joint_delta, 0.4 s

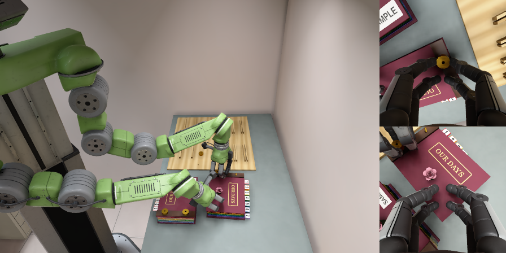R joints -56 39 19 29 39 -67 71, 405 422 67, 3 58 -82, 100 -5 0, 12, tips 18 -14 146, 18 14 147, -18 14 147, -18 -15 147. L joints 55 -7 55 58 130 135 -4, 330 554 66, 0 0 -100, -20 98 0, 19, tips 19 18 146, 18 -17 147, -18 -10 144, -18 10 144. Torso joints 692. Base. Camera 864 -87 904, -61 55 -57, 70 71 -7

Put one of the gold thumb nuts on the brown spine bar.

R500503495497500503497501t500500500i500501499m500504501r500499501 L493434589460520470032485t500495499i500505499m500499501r500501501 B500500500
